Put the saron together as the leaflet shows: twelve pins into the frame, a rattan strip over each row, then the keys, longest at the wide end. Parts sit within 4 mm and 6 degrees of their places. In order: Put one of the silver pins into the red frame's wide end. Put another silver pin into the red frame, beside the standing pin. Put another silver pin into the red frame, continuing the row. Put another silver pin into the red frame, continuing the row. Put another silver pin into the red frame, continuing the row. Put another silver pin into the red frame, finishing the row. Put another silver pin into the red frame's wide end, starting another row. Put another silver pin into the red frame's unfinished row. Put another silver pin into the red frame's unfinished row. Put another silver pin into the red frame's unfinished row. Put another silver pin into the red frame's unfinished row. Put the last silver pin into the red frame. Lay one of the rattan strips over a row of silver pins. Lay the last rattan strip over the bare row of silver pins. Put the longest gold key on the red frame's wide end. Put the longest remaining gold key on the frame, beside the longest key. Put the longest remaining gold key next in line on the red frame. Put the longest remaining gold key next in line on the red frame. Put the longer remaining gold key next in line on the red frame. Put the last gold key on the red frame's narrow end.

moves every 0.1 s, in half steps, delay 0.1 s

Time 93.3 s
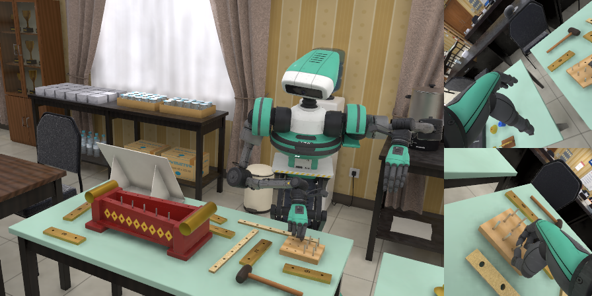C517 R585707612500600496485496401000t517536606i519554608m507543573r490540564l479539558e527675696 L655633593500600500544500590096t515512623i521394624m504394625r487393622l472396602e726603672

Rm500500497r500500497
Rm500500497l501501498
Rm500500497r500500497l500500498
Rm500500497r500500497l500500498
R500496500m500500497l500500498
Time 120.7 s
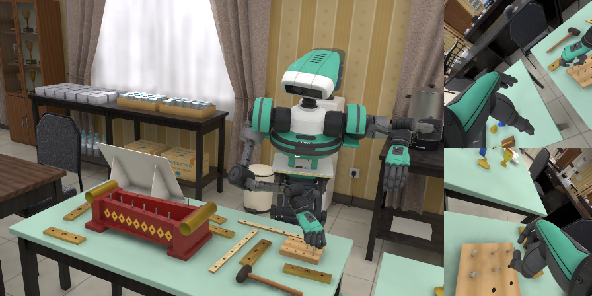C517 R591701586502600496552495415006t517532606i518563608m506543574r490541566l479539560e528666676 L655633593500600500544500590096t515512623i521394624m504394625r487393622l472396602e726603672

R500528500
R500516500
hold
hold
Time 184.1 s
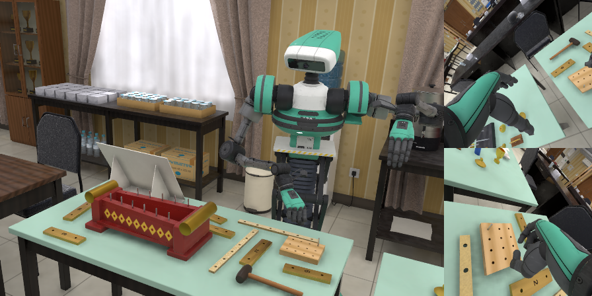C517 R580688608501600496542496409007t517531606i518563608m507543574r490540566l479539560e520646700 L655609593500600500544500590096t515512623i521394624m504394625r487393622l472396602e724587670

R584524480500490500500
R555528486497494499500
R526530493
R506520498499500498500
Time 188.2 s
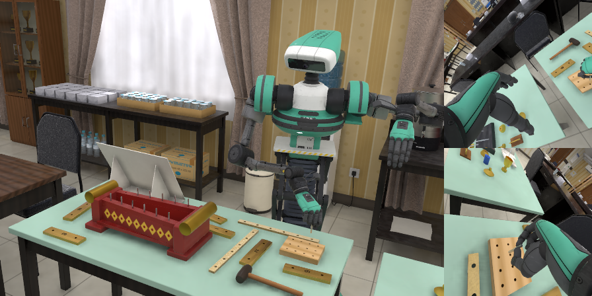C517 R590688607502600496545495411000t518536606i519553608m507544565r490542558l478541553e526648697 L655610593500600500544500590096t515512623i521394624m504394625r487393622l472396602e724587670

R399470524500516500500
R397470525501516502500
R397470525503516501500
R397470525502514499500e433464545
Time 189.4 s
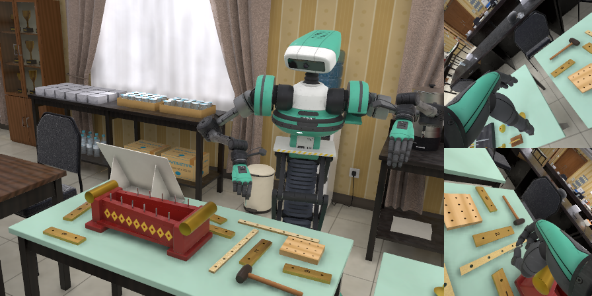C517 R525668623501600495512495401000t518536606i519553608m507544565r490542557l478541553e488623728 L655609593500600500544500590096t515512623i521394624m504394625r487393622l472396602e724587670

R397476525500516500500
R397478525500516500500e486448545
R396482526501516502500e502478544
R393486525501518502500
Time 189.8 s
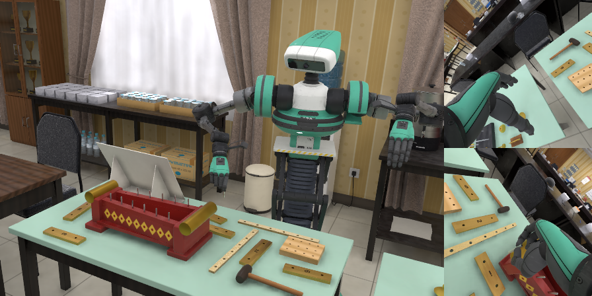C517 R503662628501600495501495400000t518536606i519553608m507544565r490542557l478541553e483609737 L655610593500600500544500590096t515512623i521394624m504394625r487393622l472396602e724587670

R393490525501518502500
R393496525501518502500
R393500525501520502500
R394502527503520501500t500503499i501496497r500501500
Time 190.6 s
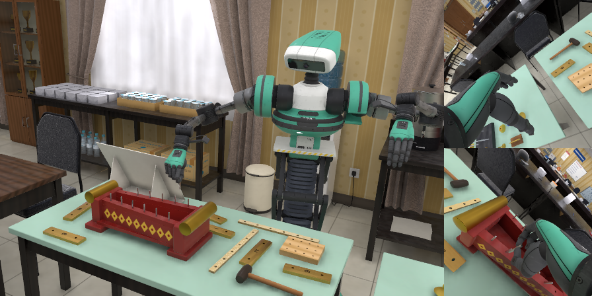C517 R458660640499600495474495403000t518536606i519553607m507544565r490542558l478541553e487611746 L655609593500600500544500590096t515512623i521394624m504394625r487393622l472396602e724587670

R395500524501520502500
R395500524501520502500
R396500526500522500500
R396500526500524500500
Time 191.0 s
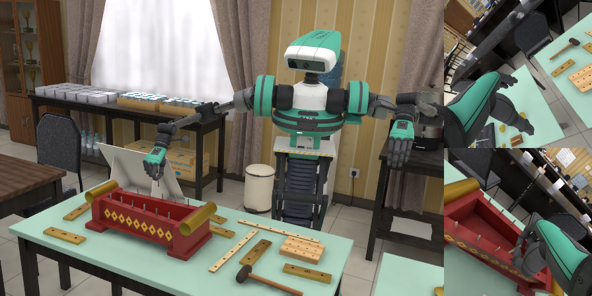C517 R435660645499600496460496408000t518536606i519553607m507544565r490542558l478541553e484609743 L655609593500600500544500590096t515512623i521394624m504394625r487393622l472396602e724587670

R395500524501526502500e481472470
R396502523501528502500
R400504521501528502500
R416508517499524503500
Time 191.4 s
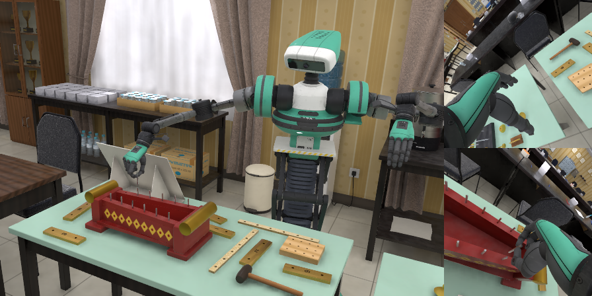C517 R413660651499600497444496417000t518536606i519553607m507544565r490542558l478541553e480604736 L655609593500600500544500590096t515512623i521394624m504394625r487393622l472396602e724587670

R436514512499518503500
R464526506501510502500
R487532501501506502500
R497524499
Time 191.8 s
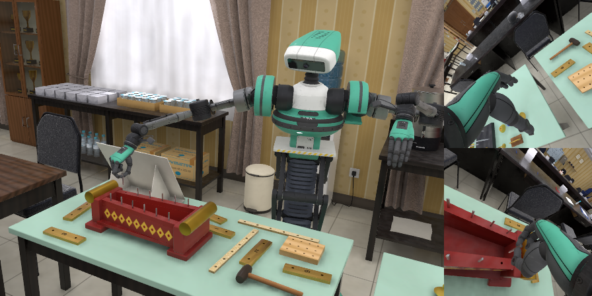C517 R399663654498600497433496426000t518536606i519553607m507544565r490542558l478541553e479604728 L655609593500600500544500590096t515512623i521394624m504394625r487393622l472396602e724587670

hold
hold
hold
R503500501
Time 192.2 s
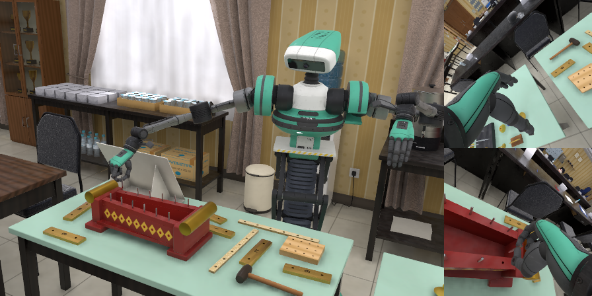C517 R398666654497600497432496427000t518536606i519553607m507544565r490542558l478541553e479605727 L655609593500600500544500590096t515512623i521394624m504394625r487393622l472396602e724587670

R503504505498500501500
R505506508
R505506508498500501500
R505506508499500503500
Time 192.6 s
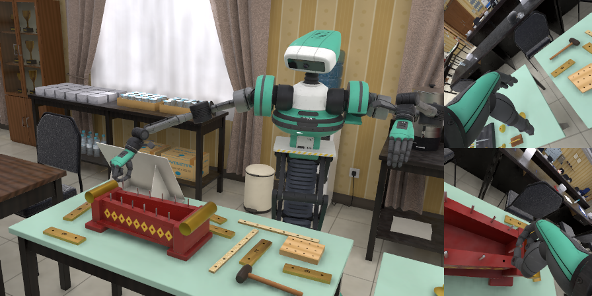C517 R399667655496600497432495426000t518536606i519553607m507544565r490542558l478541553e479605728 L655609593500600500544500590096t515512623i521394624m504394625r487393622l472396602e724587670

R505506508
R504506510498500501500
R505506508498500501500
R505508508
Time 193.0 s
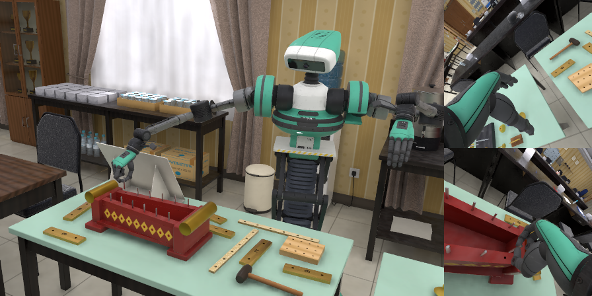C517 R400668657495600496433493426000t518536606i519553607m507544565r490542558l478541553e480605731 L655609593500600500544500590096t515512623i521394624m504394625r487393622l472396602e724587670

R504508507499500503500
R504508507
R504508507498500501500
R504508507498500501500
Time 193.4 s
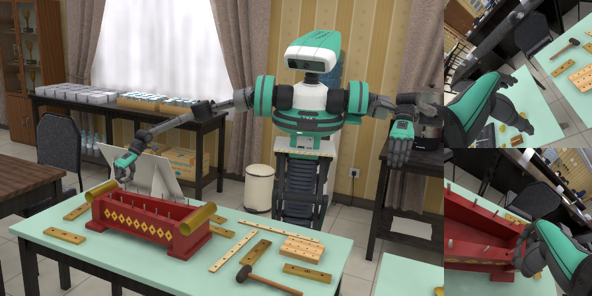C517 R401670658493600495433492426000t518536606i519553607m507544565r490542558l478541553e480605734 L655609593500600500544500590096t515512623i521394624m504394625r487393622l472396602e724587670

R503508505
R502508503
R501508502
R498508501
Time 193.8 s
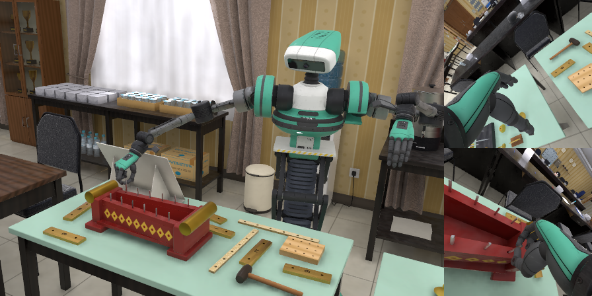C517 R401672659493600495433491427000t518536606i519553607m507544565r490542558l478541553e481606735 L655609593500600500544500590096t515512623i521394624m504394625r487393622l472396602e724587670

R494506499
hold
R497504499
R497504499
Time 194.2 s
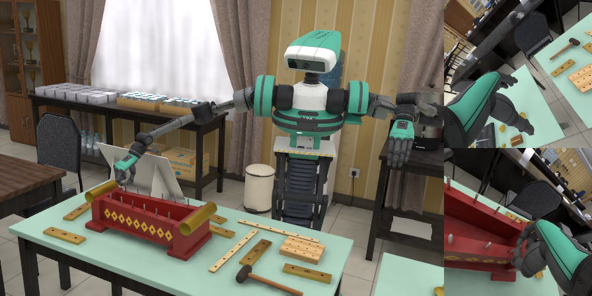C517 R400673659493600495433491426000t518536606i519553607m507544565r490542558l478541553e481607734 L655609593500600500544500590096t515512623i521394624m504394625r487393622l472396602e724587670

R500506500
R500506500
R501508502
R502508499498500501500
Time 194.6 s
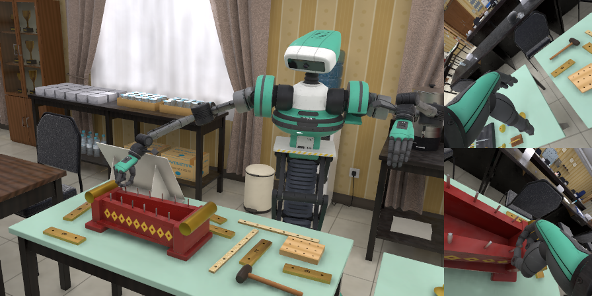C517 R400675659493600495433491426000t518536606i519553607m507544565r490542558l478541553e481608733 L655609593500600500544500590096t515512623i521394624m504394625r487393622l472396602e724587670

R502510499
R500510500
R500508500
R500508500
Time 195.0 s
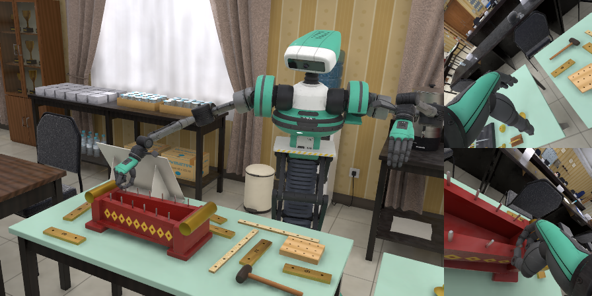C517 R400677659493600494433491427000t518536606i519553607m507544565r490542558l478541553e482609733 L655609593500600500544500590096t515512623i521394624m504394625r487393622l472396602e724587670

R500506500
R500504500
R500502500
hold
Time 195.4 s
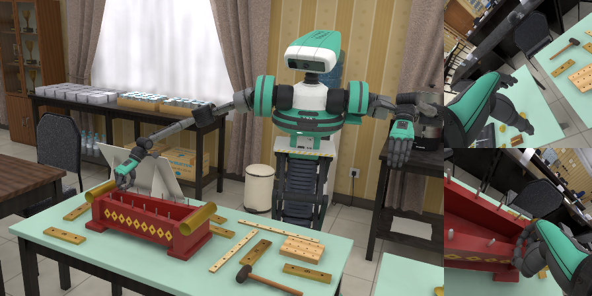C517 R400678659493600494433491426000t518536606i519553607m507544565r490542558l478541553e482610732 L655609593500600500544500590096t515512623i521394624m504394625r487393622l472396602e724587670

hold
Ri500497499
Rt500502499i500499499
Rt500499500i501500500
Ri500501500
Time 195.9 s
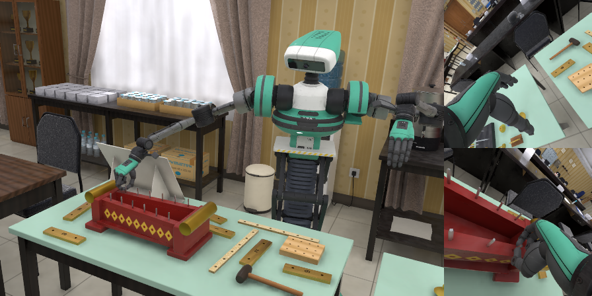C517 R400678659493600494433491427000t517536606i519553608m507544565r490542558l478541553e482610732 L655609593500600500544500590096t515512623i521394624m504394625r487393622l472396602e724587670

R500496500t500498500i500502500
R500482500t500498500e494482506
R499466503t500496500i500503499
R499446503t500496501i499507500m500499504r500500502l500499502
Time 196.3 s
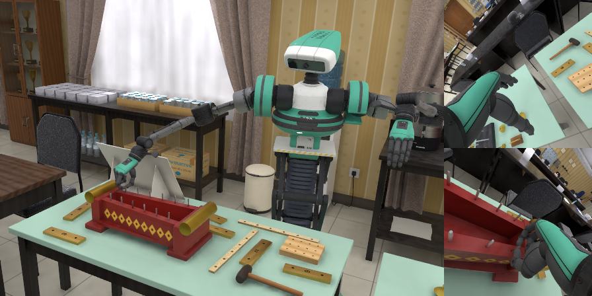C517 R400676659492600494433490427001t517534606i519555608m507544565r490542558l478541553e481609733 L655609593500600500544500590096t515512623i521394624m504394625r487393622l472396602e724587670

R501436502t500498500m500500506r500500504
R502440499m499500506r500498506l501497503
R500456500m499500505r500498505l501498503
R498478501m500500504l501499503
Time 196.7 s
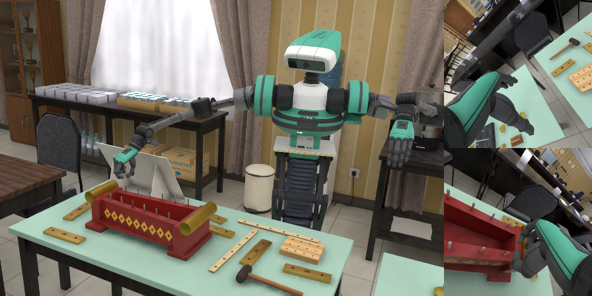C517 R401664659492600494433490426007t517531606i518562608m506544571r490541562l479539555e480603737 L655609593500600500544500590096t515512623i521394624m504394625r487393622l472396602e724587670

R500492500m500500502r500500502l500500502
Rm500500501r500500502
Rm500500501l500500501
hold
Rt501497504i499504505m500500504
Rt500486514i499517515m499501519
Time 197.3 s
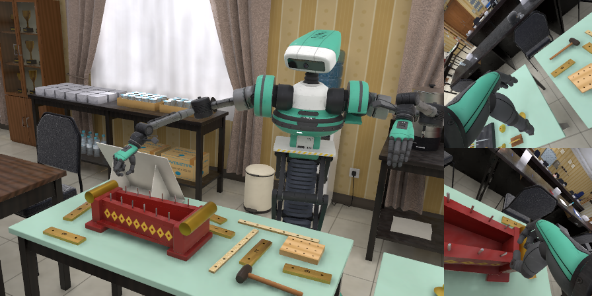C517 R401662659493600494433491426007t517531606i518562608m506544574r490540566l479538558e480602737 L655609593500600500544500590096t515512623i521394624m504394625r487393622l472396602e724587670

Rt501473518i501532517m498528544l500501501
Rt499466513i504535510m500552546
Rt499473504i505525501m501554529
Rt497484499i505511499m502538508
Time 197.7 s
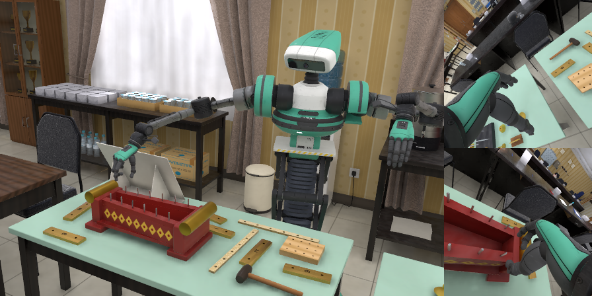C517 R401662659493600494433491426060t518506624i519594626m504566618r490540566l479539559e480602737 L655609593500600500544500590096t515512623i521394624m504394625r487393622l472396602e724587670

Rt498492498i503504499m501518500
hold
hold
Rt500499500
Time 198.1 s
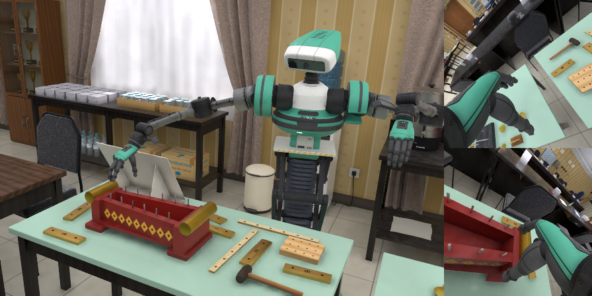C517 R401662659493600494433491426096t515489623i523605624m506605626r490540566l479539559e480602737 L655609593500600500544500590096t515512623i521394624m504394625r487393622l472396602e724587670

hold
hold
hold
R504500483502506499500t500502500i500494501m500498499
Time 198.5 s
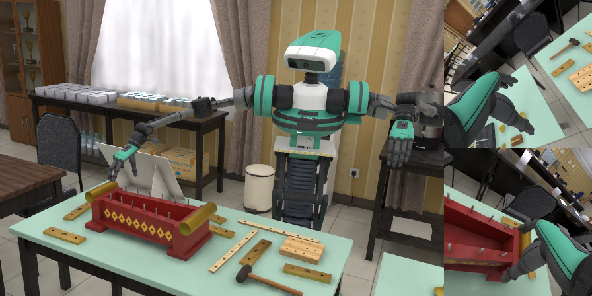C517 R401662659493600494433491426096t515488623i523606624m506606626r490540566l479539559e480602737 L655609593500600500544500590096t515512623i521394624m504394625r487393622l472396602e724587670

R509500466502512499500t500507501i500489501m500493499
R514498451502518499500t500511501i500485501m500489500
R517502444502520499500t500515501i500488500m500487500
R520500442500522500500t500513500i500488500m500487500
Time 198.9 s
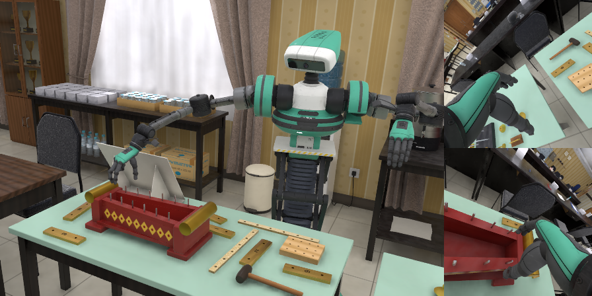C517 R403662651493600496426492433083t515497624i523592626m506597625r490540566l479539559e478598733 L655609593500600500544500590096t515512623i521394624m504394625r487393622l472396602e724587670

R533498432500526500500t500512500i500489500m500488500
R549498417501532497500t500513500i500488500m500488500
R566496413501532497500t500512500i500495500m500488500
R577496420500530500500t500504500i500495500m500495500
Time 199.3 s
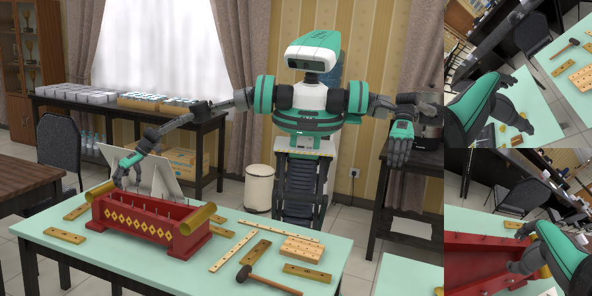C517 R411662637494600498413494450052t515513624i523578625m506582625r490540566l479539559e479604724 L655609593500600500544500590096t515512623i521394624m504394625r487393622l472396602e724587670

R587496435500526500500t500503500m500495500
R592496447500522500500t500498500i500499500m500499500
R596498453500520500500t500504500i500498500m500497500r500500499l500500499
R597500455501520497500t500501500i500499500m500499500r499500500l501500500
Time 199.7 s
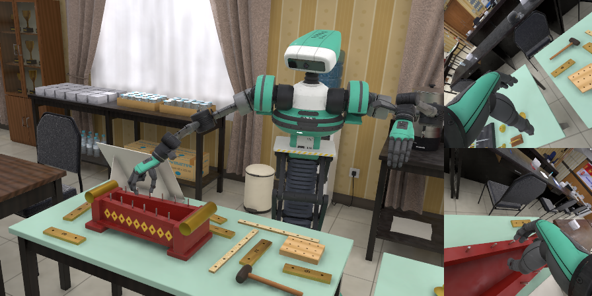C517 R429662623493600499406493467044t515516624i523575625m506576625r490540566l479539559e482612714 L655609593500600500544500590096t515512623i521394624m504394625r487393622l472396602e724587670

R596500453501520497500t500502500i500498500
R596500453501518497500t500501500i501500500r500500501l500500501
R597500455501518497500
R597500455501520497500i500501500
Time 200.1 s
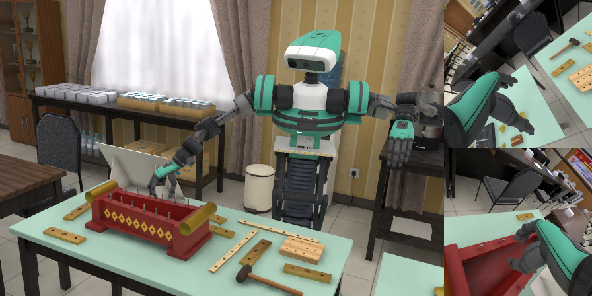C517 R450662613495600500402495481041t515518624i524574625m506575625r490540566l479539560e488620705 L655609593500600500544500590096t515512623i521394624m504394625r487393622l472396602e724587670

R597500455501520497500e539520435
R596498453502520499500e543514433
R596500453502520499500
R597502455499520498500
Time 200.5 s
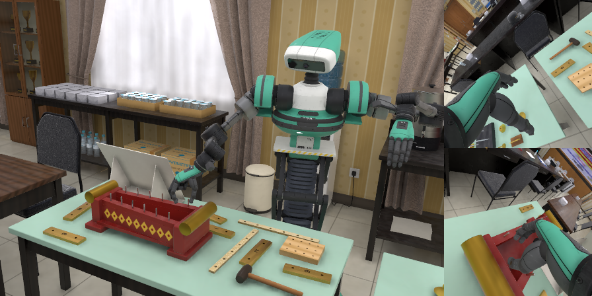C517 R471662603495600501400495496041t515519624i524575625m506575625r490540566l478539560e496624691 L655609593500600500544500590096t515512623i521394624m504394625r487393622l472396602e724587670

R596510461499520498500
R596520468501522497500
R594536481501526497500
R589552491499530498500
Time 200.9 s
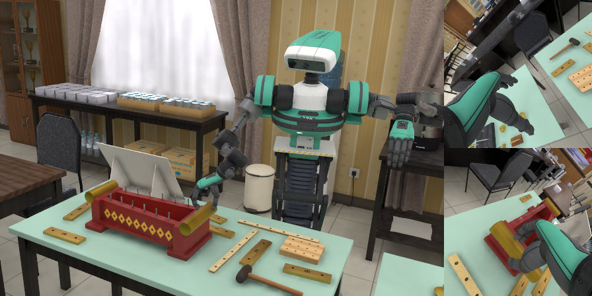C517 R491665596497600501401497513041t515519624i524575625m506575625r490540566l478539560e509627678 L655609593500600500544500590096t515512623i521394624m504394625r487393622l472396602e724587670

R577568506499530498500
R567578517501528497500e550520492
R561584525500528496500e544522498
R555584527498528497500e546522502
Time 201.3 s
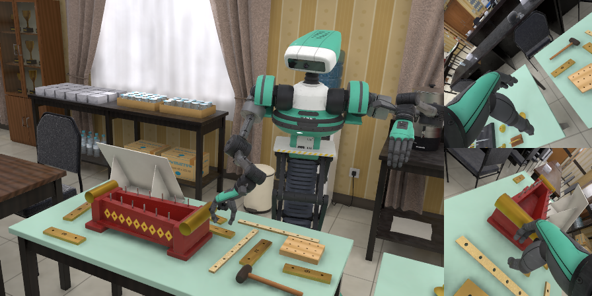C517 R508680597498600501406498534041t515519624i524575625m506575625r490540566l478539560e522631673 L655609593500600500544500590096t515512623i521394624m504394625r487393622l472396602e724587670

R549582526499526498500e545518500
R543574523499524498500
R529558515499516498500
R514542508
